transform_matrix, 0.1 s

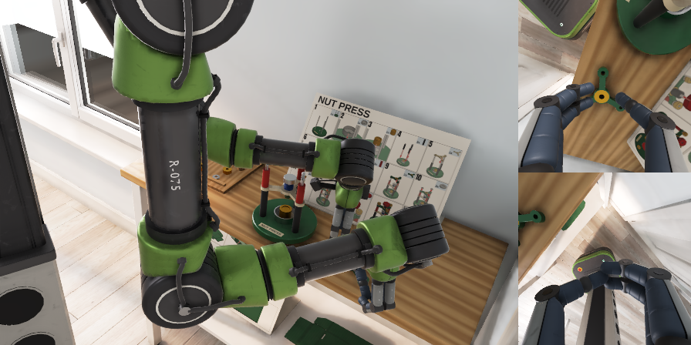R 422 -256 119, 0 0 -100, -28 -96 0, 0, tips 0 -4 128, 12 4 130, -12 5 130. L 534 -55 94, -1 0 -100, 74 67 0, 30, tips 0 24 146, 12 -23 146, -12 -23 146. Base. Camera -88 -629 770, 47 70 -55, 85 -52 7
right matrix: 0.959 -0.284 0.004 0.422 -0.284 -0.959 0.003 -0.256 0.003 -0.004 -1.000 0.119; gripper: 0.000; thumb: 0.000 -0.004 0.128; index: 0.012 0.004 0.130; middle: -0.012 0.005 0.130
left matrix: -0.673 0.740 -0.005 0.534 0.740 0.673 0.000 -0.055 0.004 -0.004 -1.000 0.094; gripper: 0.030; thumb: 0.000 0.024 0.146; index: 0.012 -0.023 0.146; middle: -0.012 -0.023 0.146
base: 0.000 0.000 0.000

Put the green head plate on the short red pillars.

right matrix: 0.959 -0.284 0.004 0.422 -0.284 -0.959 0.004 -0.256 0.003 -0.005 -1.000 0.119
left matrix: -0.673 0.740 0.002 0.536 0.740 0.673 -0.001 -0.065 -0.002 0.000 -1.000 0.056; thumb: 0.000 0.025 0.145
